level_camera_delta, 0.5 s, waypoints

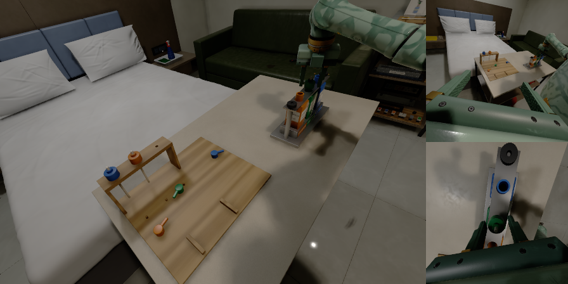R 298 334 629, 4 99 10, 94 0 -35, 45. L -18 85 -228, -25 35 90, 97 6 25, 110. Base. Camera 509, -8 67 74, 99 12 0

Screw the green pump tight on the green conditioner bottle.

R500500500489448502500 L500500500 B500500500
